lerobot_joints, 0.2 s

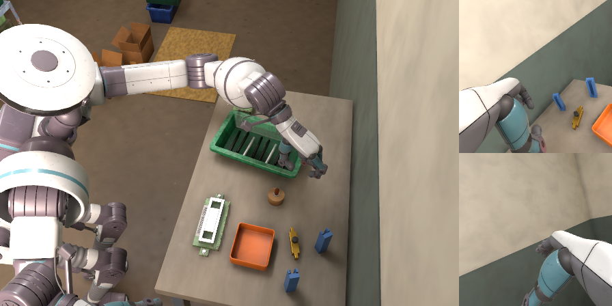R joints 22 53 83 144 56 -95 76, 404 -606 328, 85 4 -53, 27 -90 35, 119, tips 21 -14 152, 30 130 154, 6 130 155. L joints 117 14 -59 94 60 -77 31, 791 -194 194, 10 -15 -98, -73 66 -18, 25, tips 24 -27 133, 25 -90 135, 9 -54 93. Torso joints 286. Base. Camera 488 -842 1122, 10 62 -78, 99 -15 0
{"right_j1.pos": 21.7, "right_j2.pos": 52.9, "right_j3.pos": 83.4, "right_j4.pos": 143.8, "right_j5.pos": 55.6, "right_j6.pos": -95.3, "right_j7.pos": 76.1, "right_grip.pos": 100, "right_thumb_x.pos": 21.3, "right_thumb_y.pos": -13.5, "right_thumb_z.pos": 151.9, "right_index_x.pos": 30.0, "right_index_y.pos": 129.6, "right_index_z.pos": 153.6, "right_middle_x.pos": 5.7, "right_middle_y.pos": 130.2, "right_middle_z.pos": 154.5, "left_j1.pos": 117.1, "left_j2.pos": 14.0, "left_j3.pos": -58.8, "left_j4.pos": 93.8, "left_j5.pos": 59.6, "left_j6.pos": -77.5, "left_j7.pos": 30.7, "left_grip.pos": 21, "left_thumb_x.pos": 24.2, "left_thumb_y.pos": -26.9, "left_thumb_z.pos": 133.3, "left_index_x.pos": 24.7, "left_index_y.pos": -89.8, "left_index_z.pos": 135.3, "left_middle_x.pos": 8.8, "left_middle_y.pos": -54.1, "left_middle_z.pos": 93.0, "t1.pos": 286.0, "forward.pos": 0.0, "left.pos": 0.0, "turn_left.pos": 0.0}

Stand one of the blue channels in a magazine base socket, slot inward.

{"right_j1.pos": 21.8, "right_j2.pos": 52.8, "right_j3.pos": 83.4, "right_j4.pos": 143.8, "right_j5.pos": 55.7, "right_j6.pos": -95.3, "right_j7.pos": 76.1, "right_grip.pos": 100, "right_thumb_x.pos": 21.2, "right_thumb_y.pos": -13.5, "right_thumb_z.pos": 151.9, "right_index_x.pos": 30.0, "right_index_y.pos": 129.5, "right_index_z.pos": 153.6, "right_middle_x.pos": 5.7, "right_middle_y.pos": 130.2, "right_middle_z.pos": 154.5, "left_j1.pos": 118.6, "left_j2.pos": 11.2, "left_j3.pos": -61.2, "left_j4.pos": 91.0, "left_j5.pos": 59.4, "left_j6.pos": -76.3, "left_j7.pos": 22.8, "left_grip.pos": 21, "left_thumb_x.pos": 24.1, "left_thumb_y.pos": -26.4, "left_thumb_z.pos": 133.5, "left_index_x.pos": 24.5, "left_index_y.pos": -89.7, "left_index_z.pos": 135.5, "left_middle_x.pos": 8.3, "left_middle_y.pos": -54.1, "left_middle_z.pos": 93.1, "t1.pos": 286.0, "forward.pos": 0.1, "left.pos": 0.2, "turn_left.pos": 0.0}
